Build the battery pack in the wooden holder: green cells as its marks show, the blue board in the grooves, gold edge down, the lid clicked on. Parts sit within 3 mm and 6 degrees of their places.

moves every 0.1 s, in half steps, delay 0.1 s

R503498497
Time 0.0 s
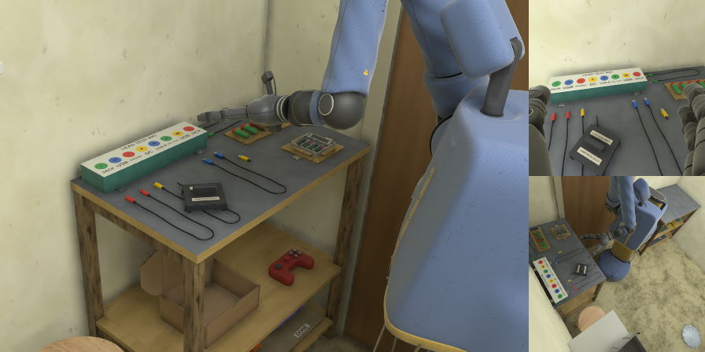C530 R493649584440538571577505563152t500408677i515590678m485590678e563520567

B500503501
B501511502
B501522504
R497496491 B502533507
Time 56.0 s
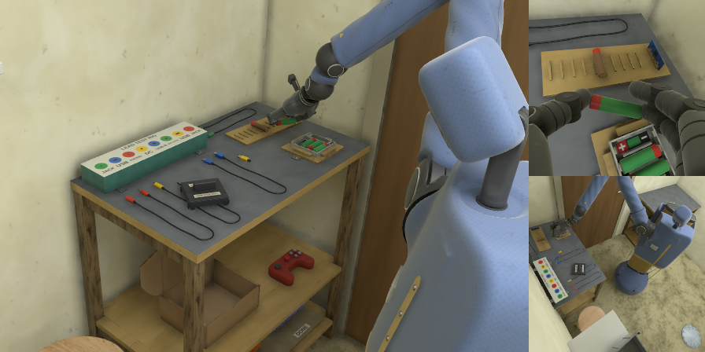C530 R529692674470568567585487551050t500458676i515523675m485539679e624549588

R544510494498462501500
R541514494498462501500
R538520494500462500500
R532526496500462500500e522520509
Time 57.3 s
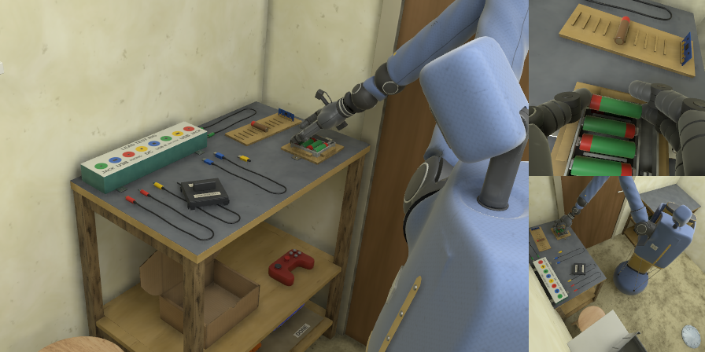C530 R542702672442568545552487585050t500458676i515523675m485540679e644556586

R502490499t500498500i500502500m500502500
R502484499502500499500t500497500i500504500m500503500
R504478502505500496500t500496500i500505500m500503500
R514472512510500493500t500493500i500516501m500506499
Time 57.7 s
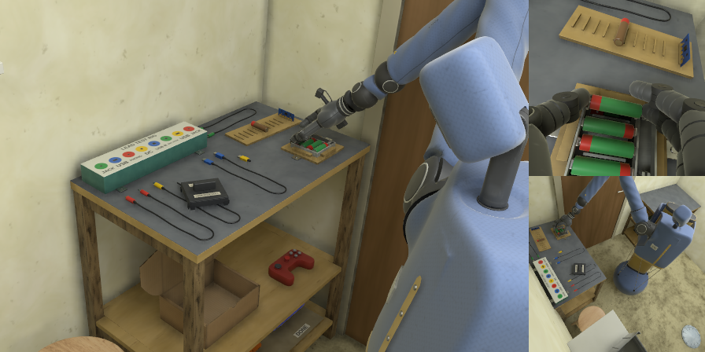C530 R542701672443568546552487585055t500456676i515525675m485542679e644555585

R524472525514500489500t500496500i500518502m500504499
R530478533514500489500t500499500i500516502
R533492533513500490500
R524504525510500493500i500504501
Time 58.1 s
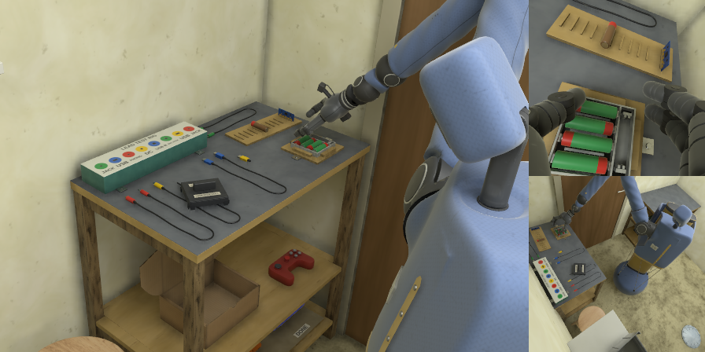C530 R546696676447568551550477583070t500451676i515542677m485547678e641551582

R514514512506500495500
R505518504i500501500
R502520499i500501500
R500516497
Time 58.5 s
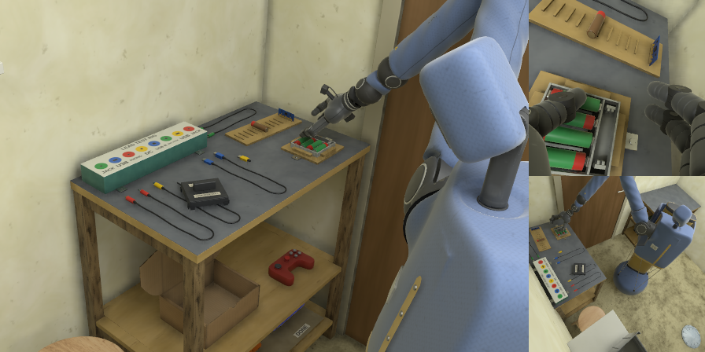C530 R549699680450567554549471582072t500452676i515546678m485547678e640552584

R503518498t500499501
hold
R503516500t500497501
Rt500496501
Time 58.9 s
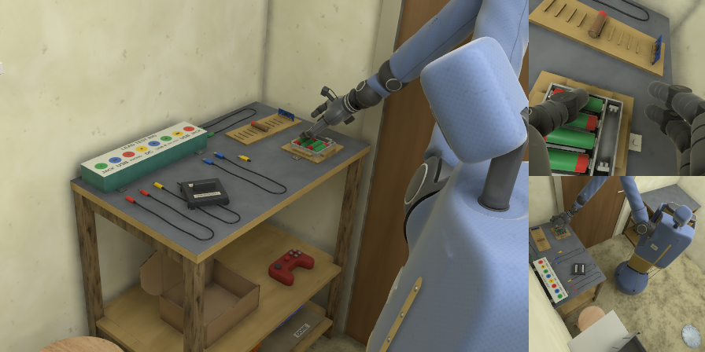C530 R549700680448567554550473582069t500455676i515546678m485547678e641554586

Rt500495502
R503512500t500502501i500496500m500496500
R501496504503502490500t500511501i500488500m500488500
R496478511499502488500i500488500m500488500
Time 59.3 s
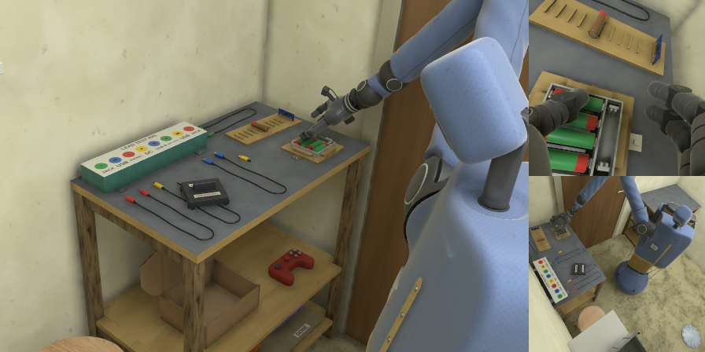C530 R549700680448567553550474583068t500455676i515546678m485546678e641554585

R485456527491506484500t500512500i500488500m500488500
R479444539480512480500t500505500i500489500m500489500
R472450549473514475500t500505500i500495500m500495500
R469466559472514476500t500504500i500495500m500495500
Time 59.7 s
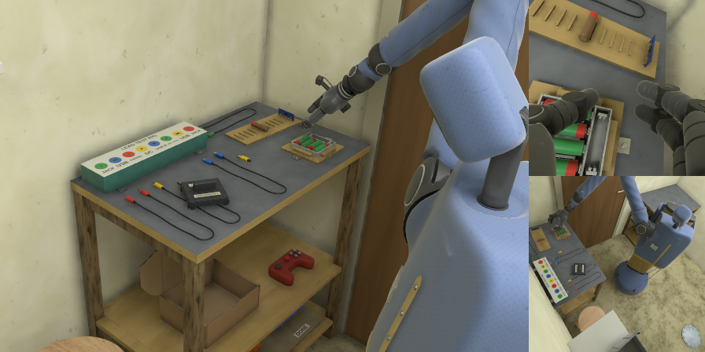C530 R547694686457576549551475582041t500468677i515531678m485532678e633547583

R468480567472514476500t500504499i500498499m500498499
R468486567472514476500t500502500i500498500m500497500
R467490565470514477500t500504499i500497499m500497499
R467494563470514480500t500500501i500499500m500499500e399560562
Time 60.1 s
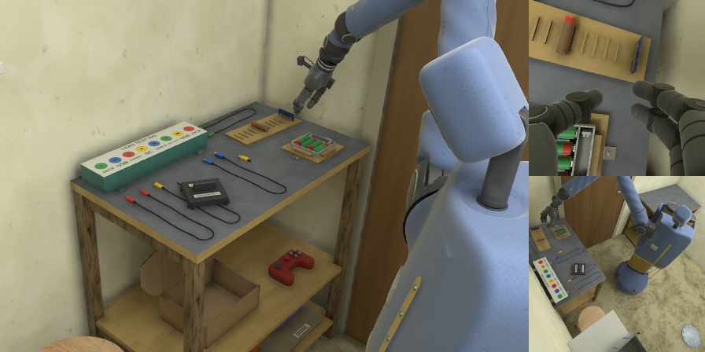C530 R541690699475590535555484582033t500472676i515527678m485527678e612547589

R472498556473514485500e411568561
R476502548477512487500e413568554
R480502543480510487500
R481506537482508489500
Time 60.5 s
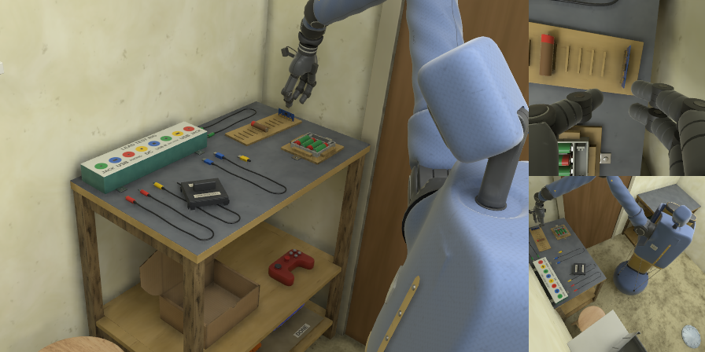C530 R536691711489598517561493579032t500472677i515526678m485526678e593558599

R484514532483508491500
R486516531484508489500
R488520524487506493500
R491526514492504496500
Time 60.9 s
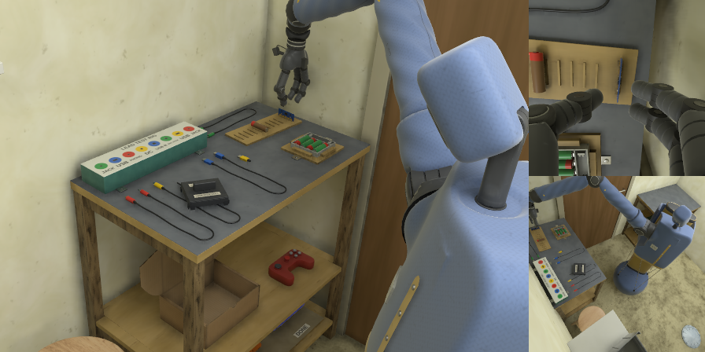C530 R532694718498600504566499575032t500472677i515526678m485526678e575570606

R498522507
R500508503500500500500
hold
hold
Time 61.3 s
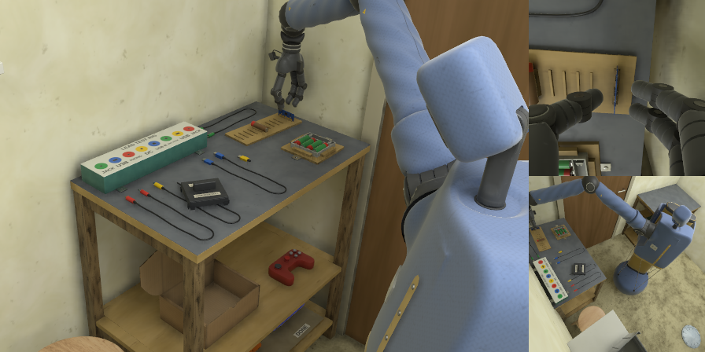C530 R531699721500600500567500574032t500472677i515526678m485526678e570577609

hold
R502512493t500506500i500496501m500496501
R506528491500502500500
R505534494t500506499i500496500m500496500
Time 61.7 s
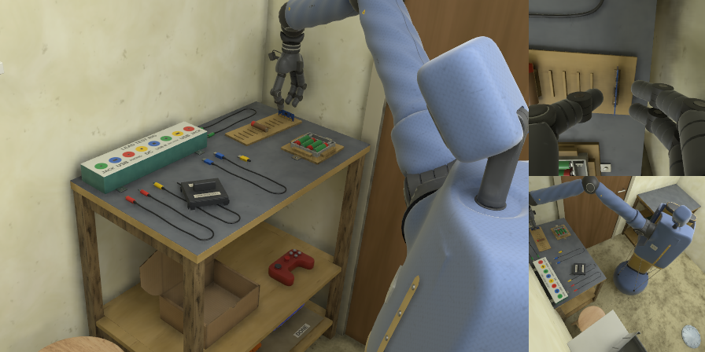C530 R531700721500600500567500574030t500473677i515526678m485526678e570577609

R502526496t500506500i500494500m500494500
R501514494t500506500i500494500m500494500
R501502494t500505500i500495500m500495500
Rt500506500i500494500m500494500
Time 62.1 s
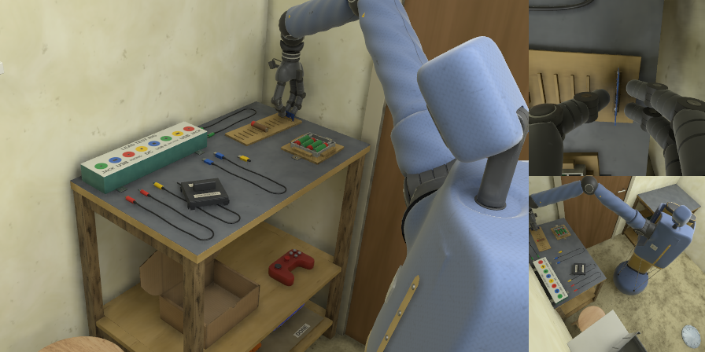C530 R532706720500600499568500574016t500481677i515519678m485519678e570580610

Rt500506500i500494500m500494500
Rt500506500i500494500m500494500
Rt500506500i500494500m500494500
Rt500501500i500494500m500494500
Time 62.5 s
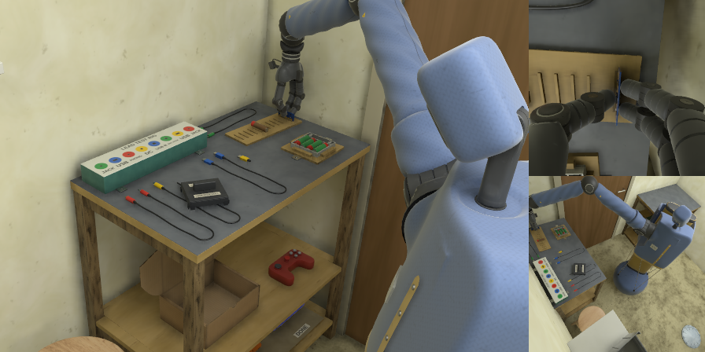C530 R532706720500600500568500574002t500488677i515513678m485513678e571580610

Rt500505497i500496498m500496498
Rt500513493i500491495m500491495
R502494496t500520489i500487493m500487493
R502480496t500520490i500486493m500486493
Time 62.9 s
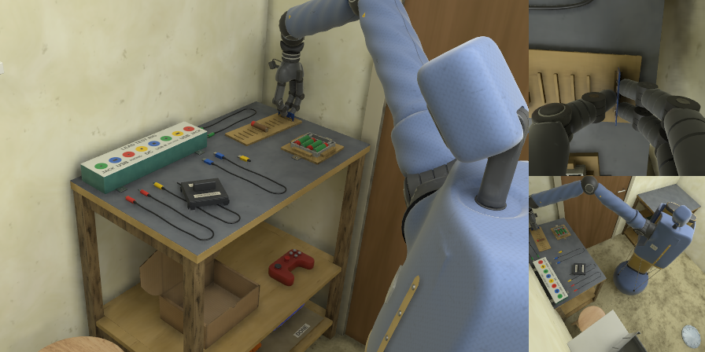C530 R532706720500600500568500574000t500489677i515510678m485510678e571580610

R504460492
R508442484502500499500
R517434472502498499500
R528436451502496499500
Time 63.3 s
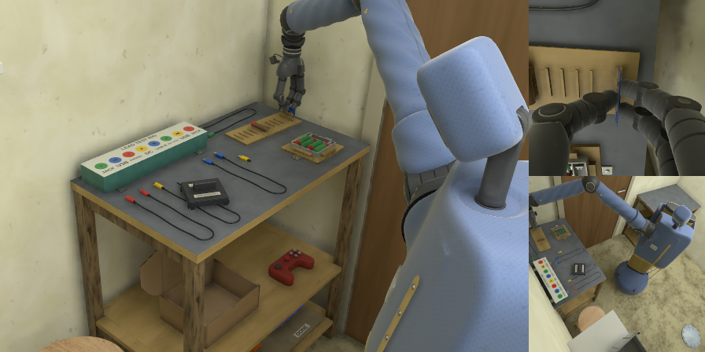C530 R532700719500600500568500574000t500490676i515510678m485510678e571575608

R539442432502496499500e543438467
R547460416502496499500
R552478410500496497500
R554492406500496497500
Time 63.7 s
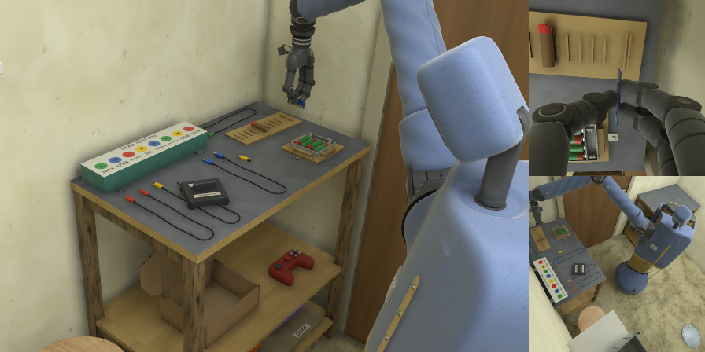C530 R539689706500600502566498575000t500490676i515510678m485510678e582559599

R552498407500496497500
R552508410500496497500
R549516415500496497500
R538528431500496497500
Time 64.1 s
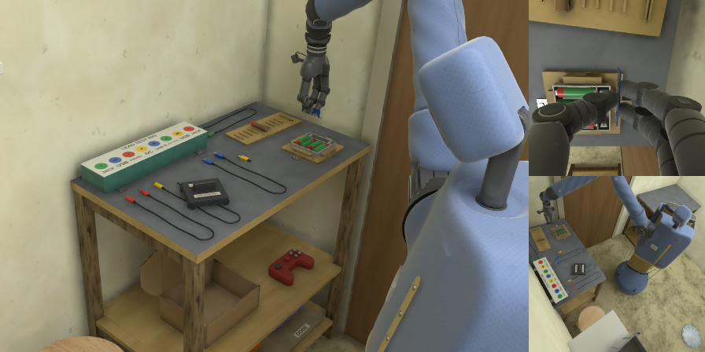C530 R550689688502600504563496577000t500490676i515510678m485510678e594547589

R528534448
R517536469
R509530486499500498500
R504516495
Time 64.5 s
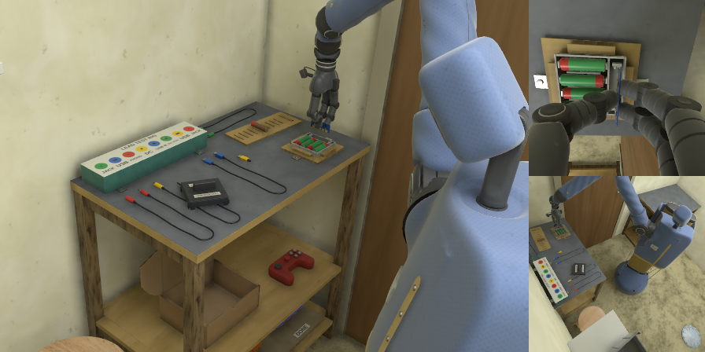C530 R556696677503600504562495578000t500490676i515510678m485510678e599544587

hold
hold
hold
R503500498502498499500
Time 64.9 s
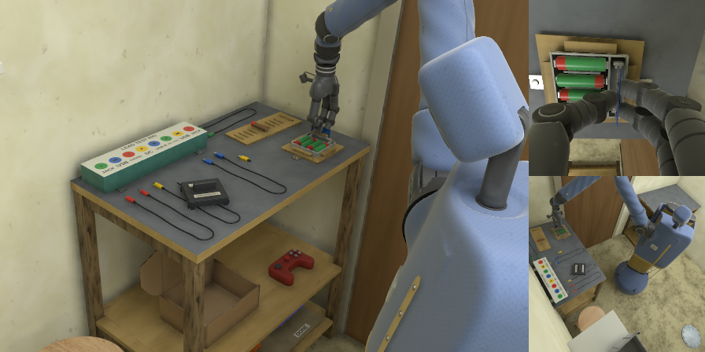C530 R556699676503600504562495578000t500490676i515510678m485510678e599545588

R502504499502496499500
R500506497
R502504499
R503504498
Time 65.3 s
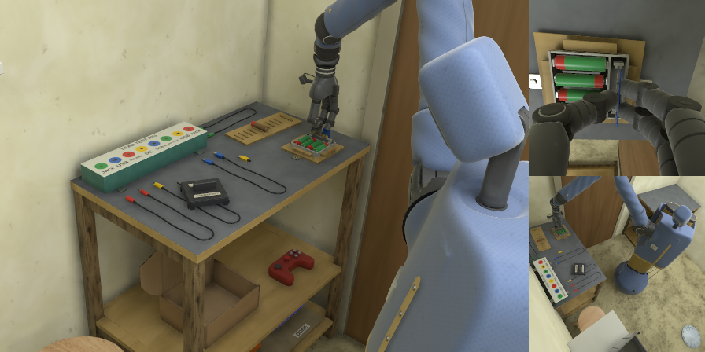C530 R556700676504600505560494579000t500490676i515510678m485510678e598545588

R502502499
R500500497
hold
hold
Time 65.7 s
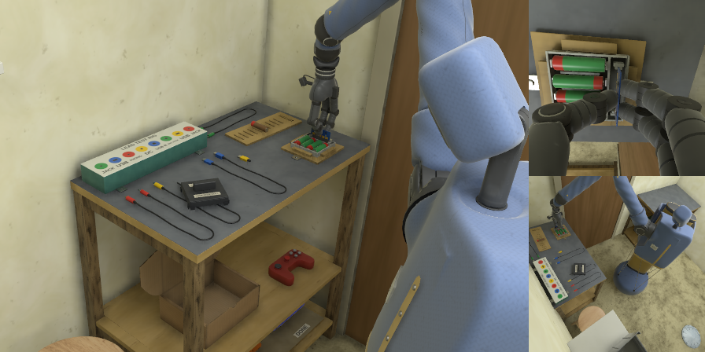C530 R556701676504600505560494579000t500490676i515510678m485510678e598546589

hold
R502498499
R502500499
R500502497
R500502497
R502500499
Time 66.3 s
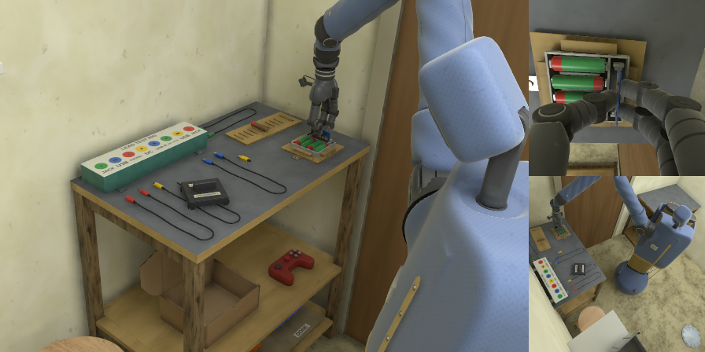C530 R556702676504600505560494579000t500490676i515510678m485510678e598546589

hold
R500498497
R499498496
R501498494
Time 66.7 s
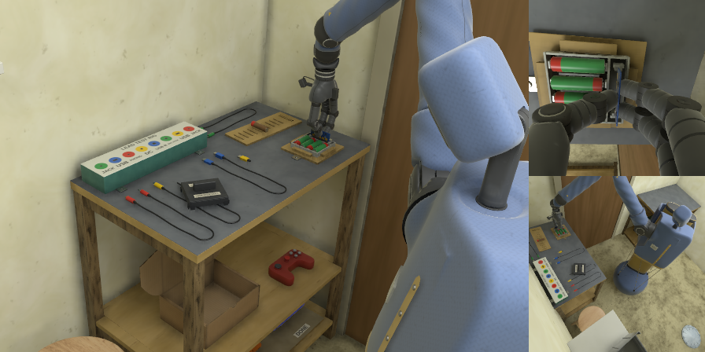C530 R556702677504600505560494579000t500490676i515510678m485510678e598546589

R504498495
R505498496
R504498499
R503500500
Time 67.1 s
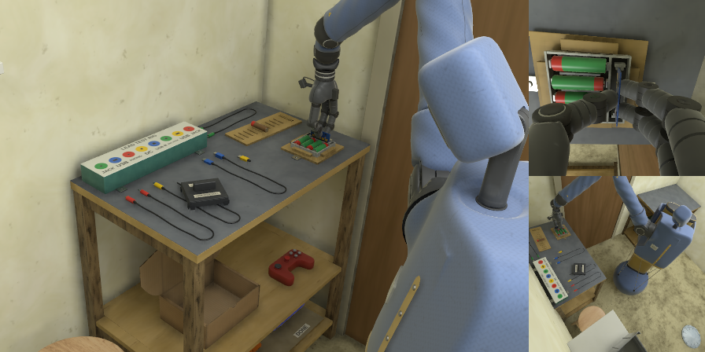C530 R556702676504600505560494579000t500490676i515510678m485510678e598546589

R500500500
R499500498
hold
hold
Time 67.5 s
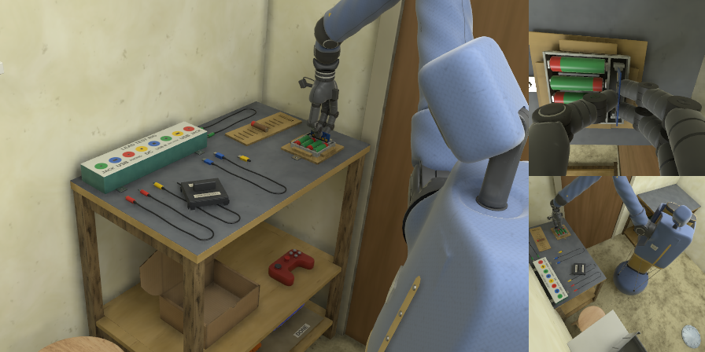C530 R556703677504600505560494579000t500490676i515510677m485510678e598547590

hold
R502492496502500499500
R502486496500500497500t500518491i500486494m500485493e495506506
R500484497499502496500
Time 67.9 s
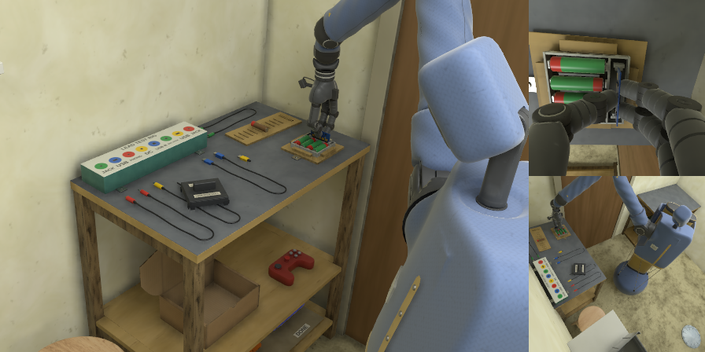C530 R556702676504600505560493579000t500490676i515510677m485510678e598546589

R500486497501502494500
R500494497
R500498497
hold
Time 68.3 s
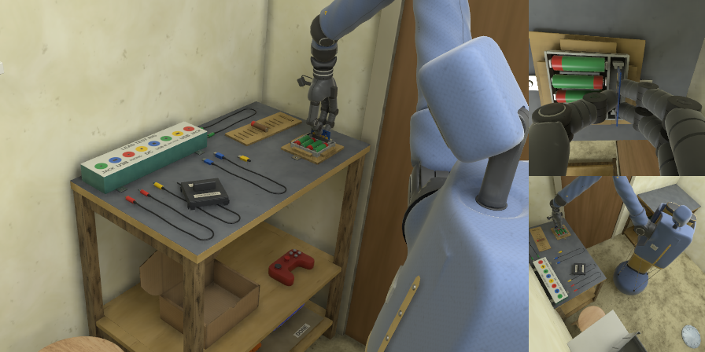C530 R556701676507600505561491579000t500490676i515510677m485510678e596546589

R502498499
hold
hold
R500498497
R500500497498500501500
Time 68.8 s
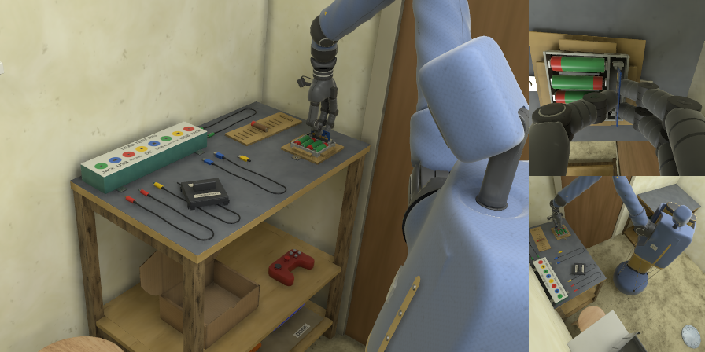C530 R556701676507600505561491579000t500490676i515510677m485510678e595546589

R502502499
hold
R502500496
hold
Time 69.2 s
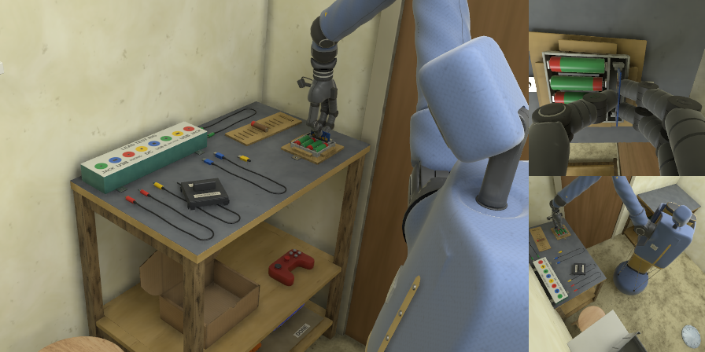C530 R556702677507600504561492579000t500490676i515510677m485510678e596547590

R502498496
R504498499
R503498500
R498498501
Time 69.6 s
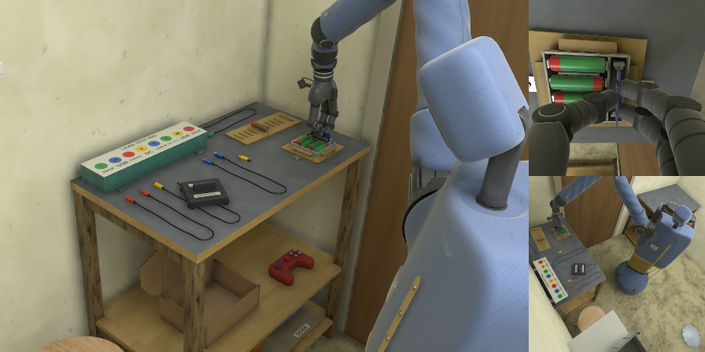C530 R556702676507600505561492579000t500490676i515510677m485510678e596547590

hold
R499498496
hold
R502498496
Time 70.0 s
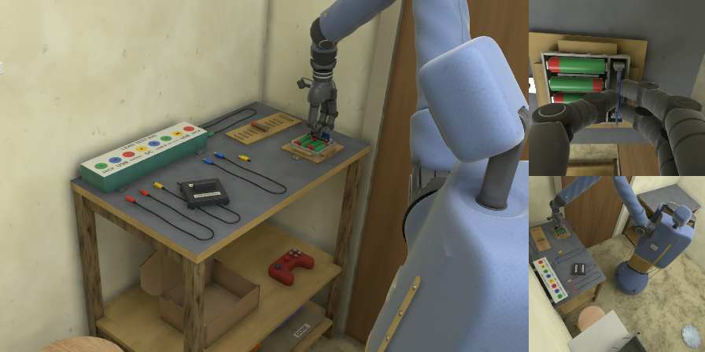C530 R556703676507600505561492579000t500490676i515510678m485510678e596547590

hold
hold
R502498499
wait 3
Rt500509496i500492497m500492497
R502498496t500499500i500499500m500499500
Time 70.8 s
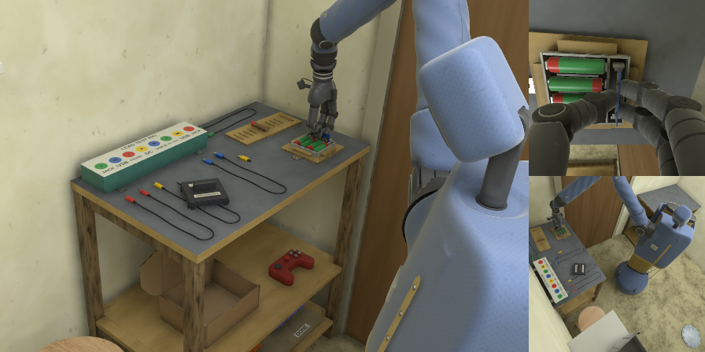C530 R556703676507600505561492579000t500490676i515510678m485510678e596547590

Rt500499500i500501500m500501500
Rt500498500i500503500m500503500
R502490499t500497500i500504500m500504500
R500480497t500492500i500508500m500508500
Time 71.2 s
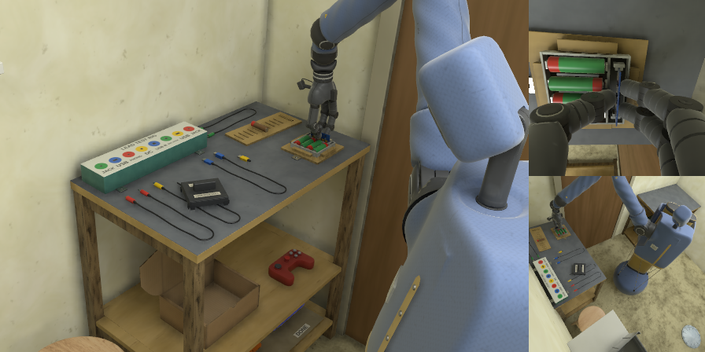C530 R556703676507600505561492579002t500487676i515513678m485513678e596547590

R500468497t500492500
R500464497t500494500
R502474499
hold
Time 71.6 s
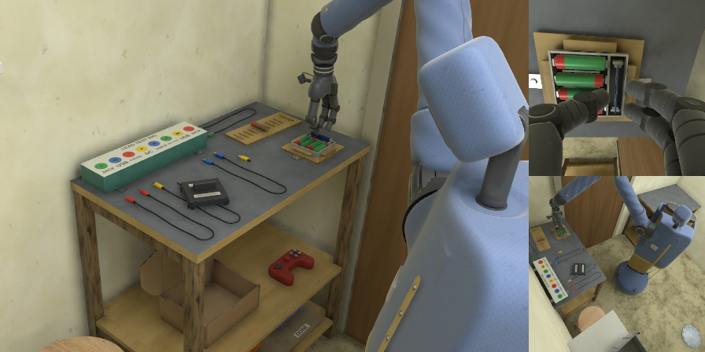C530 R556698676507600505561492579017t500479676i515520678m485520678e596545588

hold
hold
hold
R500476493501502502500t500495500i500504500m500504500
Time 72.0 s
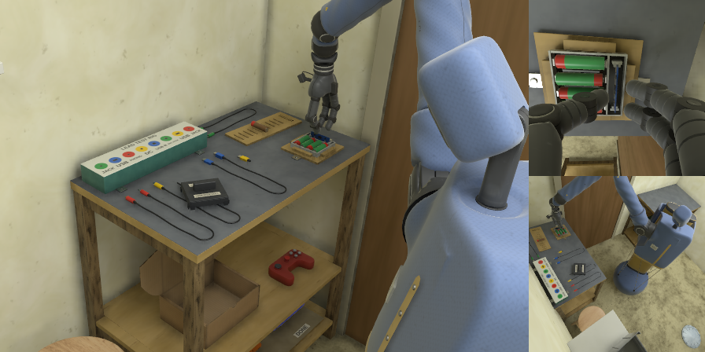C530 R556698677507600505561492579018t500479676i515520678m485520678e596544587

R492458486t500487500i500513500m500513500
R478448471505504504500t500479500i500520500m500520500e523484480
R462450454508508507500t500475500i500524500m500524500e557494489
R446462433510512510500t500474500i500526500m500526500e591512504
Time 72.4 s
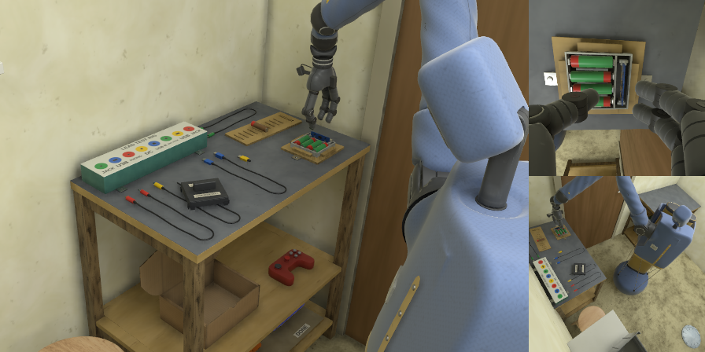C530 R553690673505600507563492577049t500463677i515534678m485535678e598541583

R435476421511512512500e604536524
R427490415511512512500t500491500e594554537
R423496415510512510500t500497500e556544530
R422498414510512510500e516522518
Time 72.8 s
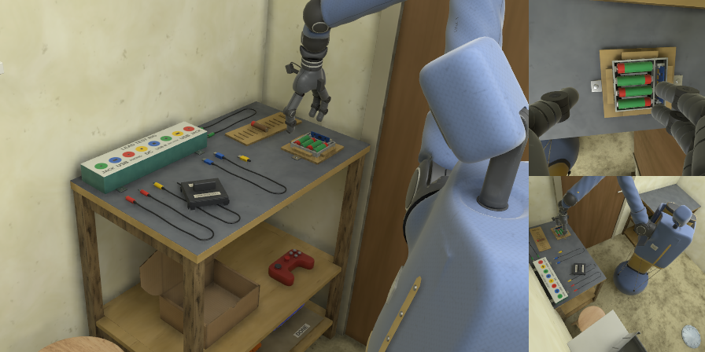C530 R538686657498599515570491571091t500442677i515556678m485556678e619545585

R422498411512512509500e498514514
R424496410513512510500e504534532
R425498411513512510500e494536535
R426500416513512510500
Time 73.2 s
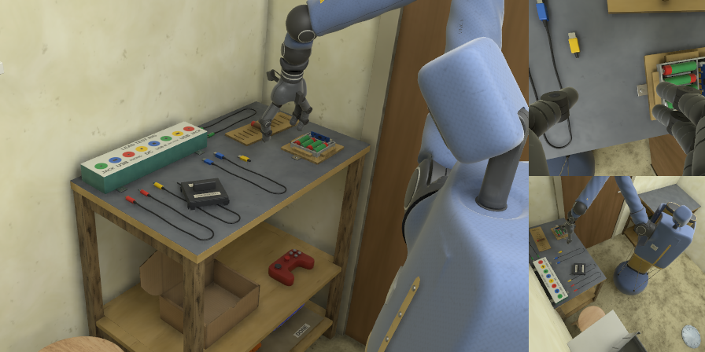C530 R522686639493597525577490563092t500442677i515556678m485556678e621549588

R423500413513512510500
R422498411513512510500
R422498411513512510500
R424500414512512509500e417518523
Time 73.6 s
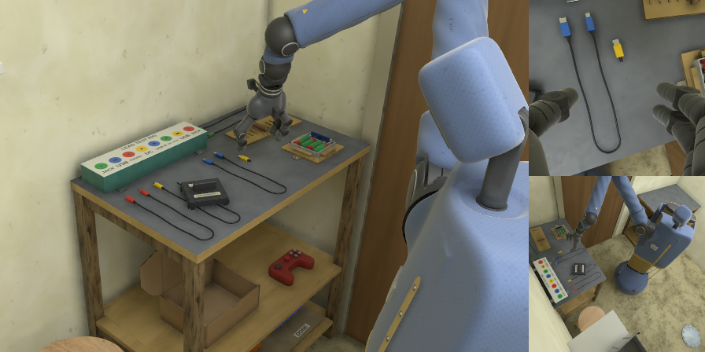C530 R505686622489593535583489554092t500442677i515556678m485556678e610549590

R427498417513512507500e417544543
R431498422513512507500e404526523
R432498424513510507500
R431500419512510506500
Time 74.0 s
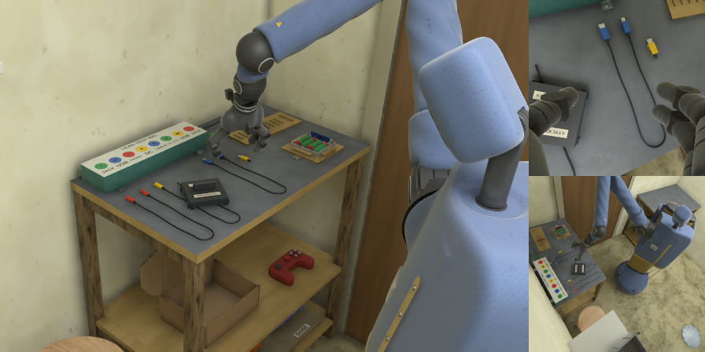C530 R490686606488589545588489545092t500442677i515556678m485556678e591552594

R430504418512510506500
R436516426512510506500e366492456
R446526436510510507500e383530489
R463534455506506505500e413556521
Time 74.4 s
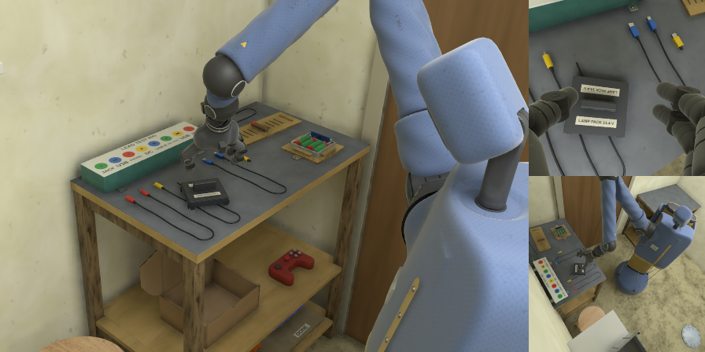C530 R476688590489584554592488537092t500442677i515556678m485556678e561545582

R479534476505502504500e445556530
R491524489
R500510493
hold
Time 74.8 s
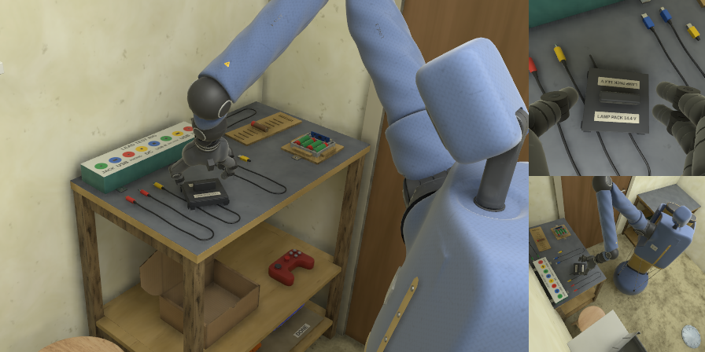C530 R472695586489582556593489535092t500442677i515556678m485556678e547553584

hold
hold
R502496509498490501500
R506496518498482501500
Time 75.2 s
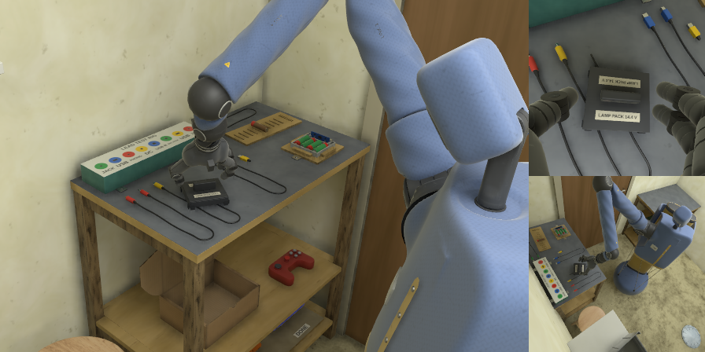C530 R472695585488582556593489536092t500442677i515556678m485556678e547553584

R510496523498480501500
R507496520500484500500
R502494509
hold
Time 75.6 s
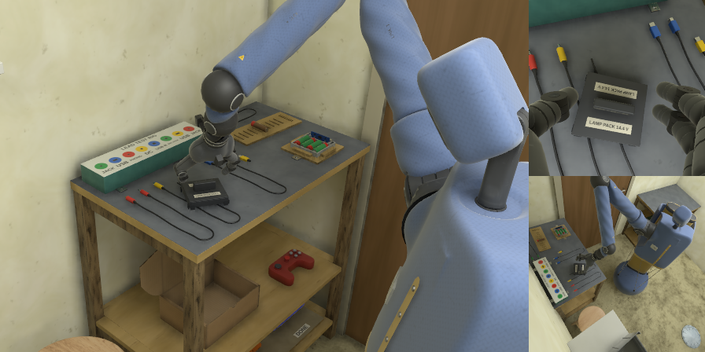C530 R473695590481582554588490547092t500442677i515556678m485556678e557556591

hold
hold
hold
hold
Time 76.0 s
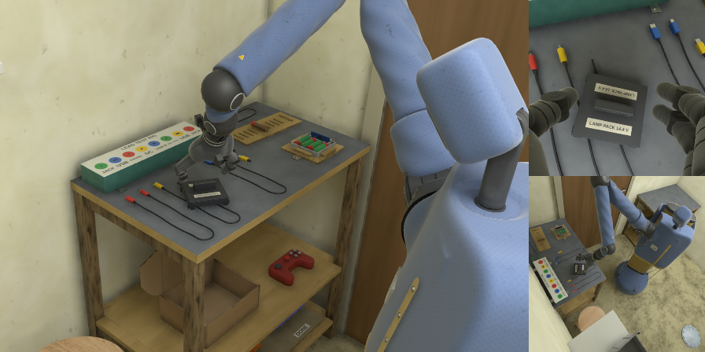C530 R472695590481582554588490547092t500442677i515556678m485556678e558557592

hold
R503496498
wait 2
R502498499
hold
R500506497t500508500i500492500m500492500
R500520497t500512500i500488500m500488500
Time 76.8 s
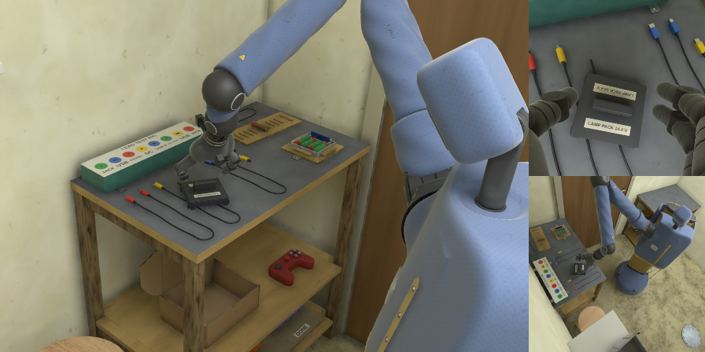C530 R473695590481582554588490547092t500442677i515556678m485556678e558557592

R500528497500498500500t500512500i500488500m500488500
R500530497t500511500i500488500m500488500
R500520497t500512500i500488500m500488500
R502508496t500512500i500488500m500488500
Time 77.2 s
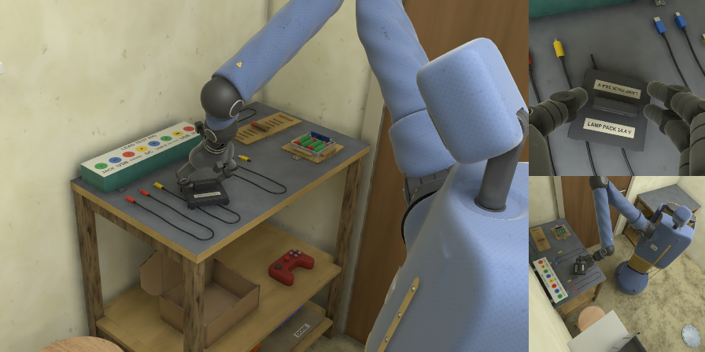C530 R472700590480582554587490548066t500455677i515544678m485544678e555559593

R502500496t500512500i500488500m500488500
Rt500506498i500497499m500495499
Rt500513496i500495498m500488497
Rt500519494i500492497m500482495
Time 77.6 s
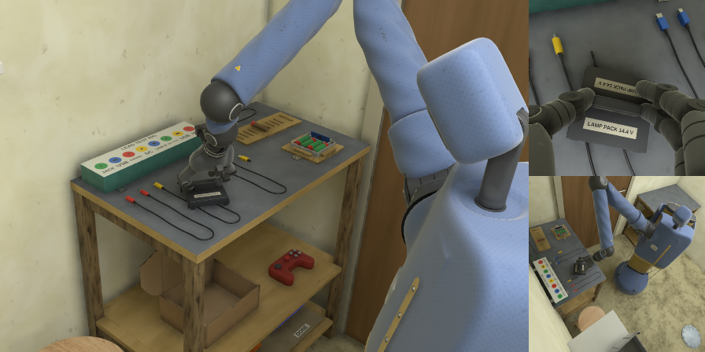C530 R473702590480582554587490548050t500462677i515531678m485539679e554560593

Rt500518494i500492497
Rt500520495i500490498m500477495
R502488499t500519495m500476495
R503470500m500475494
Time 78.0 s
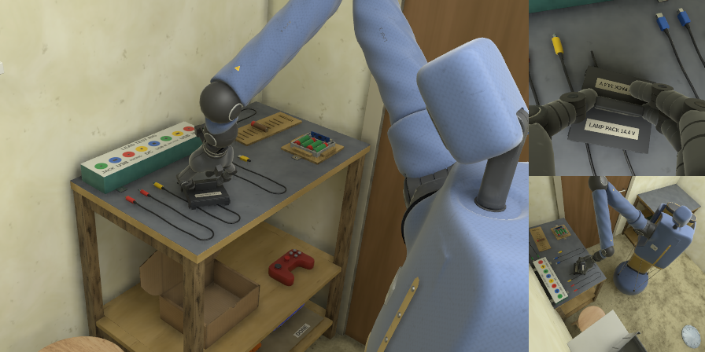C530 R472702590481582554587489548043t500466676i515523675m485541678e554560593

R508450504t500517495m500474494
R516434511500496500500
R528430524500492500500
R542438538500490500500
